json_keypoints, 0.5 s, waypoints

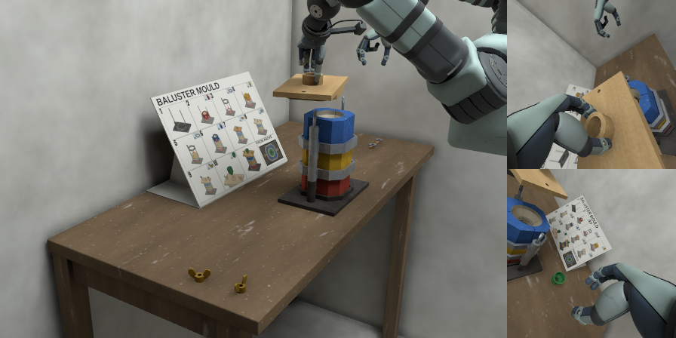R 434 -293 320, 0 0 -100, 94 34 1, 41, tips 13 12 105, 20 66 106, 5 66 105, -8 34 55. L 452 62 337, 3 -2 -100, -65 76 -4, 40, tips 13 -12 105, 20 -64 105, 5 -65 106, -9 -36 47. Base. Camera -103 1221 598, 49 -79 -36, -85 -53 0
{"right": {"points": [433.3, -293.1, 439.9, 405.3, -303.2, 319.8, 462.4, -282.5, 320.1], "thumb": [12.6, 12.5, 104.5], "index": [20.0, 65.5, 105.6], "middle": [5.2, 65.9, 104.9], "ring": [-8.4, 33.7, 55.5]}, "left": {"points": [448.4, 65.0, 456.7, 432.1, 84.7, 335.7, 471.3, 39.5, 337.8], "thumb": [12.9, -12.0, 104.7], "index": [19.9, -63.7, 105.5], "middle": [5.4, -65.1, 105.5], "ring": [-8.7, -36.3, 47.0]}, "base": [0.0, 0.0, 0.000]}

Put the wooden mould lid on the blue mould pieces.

{"right": {"points": [433.0, -293.8, 439.9, 405.0, -303.8, 319.7, 462.1, -283.1, 320.0], "thumb": [12.5, 12.4, 104.5], "index": [20.0, 65.4, 105.6], "ring": [-8.4, 33.7, 55.6]}, "left": {"points": [444.5, -30.4, 439.6, 436.0, -15.1, 318.8, 458.2, -53.7, 320.5], "thumb": [13.7, -27.7, 102.1], "index": [19.2, -56.7, 104.4], "middle": [5.1, -57.0, 103.4], "ring": [-9.0, -35.5, 46.7]}, "base": [0.0, -0.1, 0.000]}
